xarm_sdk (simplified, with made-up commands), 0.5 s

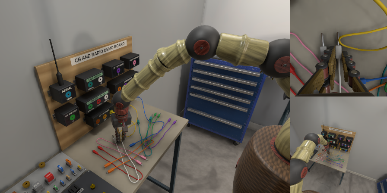R 742 235 23, 18 -7 -98, -48 -87 -2, 12. Camera 158 736 743, 55 -66 -52, -77 -64 1
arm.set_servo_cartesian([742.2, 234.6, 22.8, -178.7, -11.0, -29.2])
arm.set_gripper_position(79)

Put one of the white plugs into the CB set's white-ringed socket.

arm.set_servo_cartesian([745.9, 232.7, 72.1, -178.8, -11.0, -22.2])
arm.set_gripper_position(2)
